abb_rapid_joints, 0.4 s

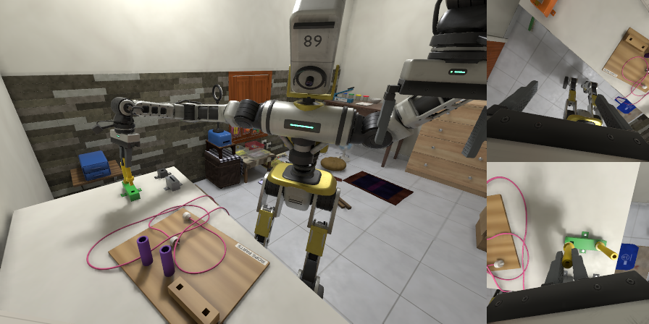R joints 135 100 -121 89 -97 94 -2, 342 -588 161, 17 -2 -99, -13 -99 0, 16. L joints 154 40 -127 88 -46 103 -143, 396 243 409, 0 0 -100, 0 -100 0, 110. Torso joints 377. Base. Camera 822 120 526, -82 -38 -43, -43 90 2
T_ROB_R: MoveAbsJ [135.5,99.7,-120.9,89.3,-97.0,94.2,-1.5], vmax, fine, tool0;
T_ROB_R: g_MoveTo 15.8;
T_ROB_L: MoveAbsJ [153.9,39.7,-127.0,87.7,-45.6,102.7,-142.9], vmax, fine, tool0;
T_ROB_L: g_MoveTo 110.0;
Set_torso [376.8];
Set_base [0.0,0.0,0.0];

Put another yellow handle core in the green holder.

T_ROB_R: MoveAbsJ [133.1,101.0,-122.3,88.8,-97.3,90.3,-2.5], vmax, fine, tool0;
T_ROB_R: g_MoveTo 0.0;
T_ROB_L: MoveAbsJ [153.9,39.8,-127.0,87.7,-45.6,102.7,-142.9], vmax, fine, tool0;
Set_base [-0.3,0.0,0.0];
